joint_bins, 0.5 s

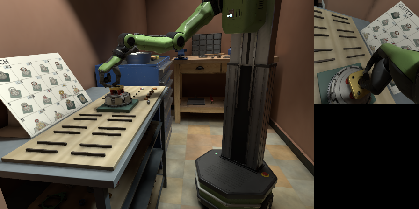R joints 51 6 47 -62 6, 739 -232 930, 0 0 -100, 99 -17 0, 0, tips 17 34 107, 19 54 108, 7 44 70, -10 42 62. Torso joints 761. Base. Camera 1144 554 1121, -62 -72 -31, -75 66 -5

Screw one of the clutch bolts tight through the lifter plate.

127 128 129 128 128 12 122 118 131 130 138 131 128 128 128 128 128 128 128 128 128 128
